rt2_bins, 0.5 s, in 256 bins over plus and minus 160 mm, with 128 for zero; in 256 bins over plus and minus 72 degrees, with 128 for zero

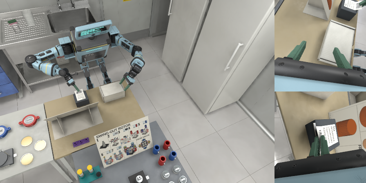R 487 -276 94, 67 33 -66, 71 -1 71, 5. L 679 100 186, 8 -66 -74, -100 -8 -3, 80. Base. Camera 1697 -305 1483, -55 30 -78, 43 90 5

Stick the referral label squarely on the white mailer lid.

0 128 128 128 128 127 128 255 153 140 136 124 131 130 69 128 128 128
